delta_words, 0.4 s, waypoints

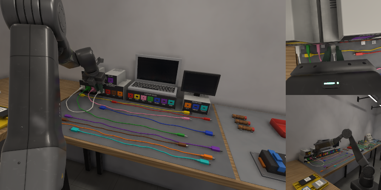R -227 340 812, 11 90 42, 96 0 -26, 16. Base. Camera 392, 2 40 92, 100 -6 0

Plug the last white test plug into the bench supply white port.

R right 2 away 7 tipaway 0 close 16 B500500500
